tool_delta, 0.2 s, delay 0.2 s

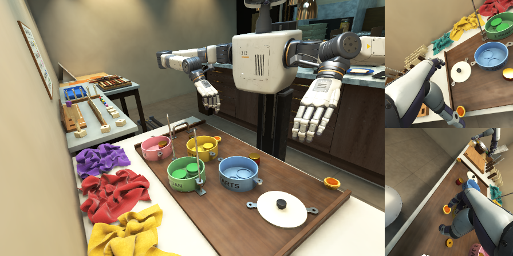R 55 345 898, -1 100 1, 59 2 -80, 31, tips 15 15 124, 15 79 126, 6 43 74, -10 40 66, -22 39 60. L 297 283 514, 0 100 -1, 71 0 70, 96, tips 15 29 113, 21 -123 113, 4 -123 114, -12 -124 110, -29 -118 91. Base. Camera 488, -4 43 90, 99 10 0

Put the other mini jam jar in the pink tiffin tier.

R481600516499499502501t500500500i500500500m500500500r500500500l500501500 L500500500500500500500t500501499i499500500m500499500r500500500l500499499 B500500500
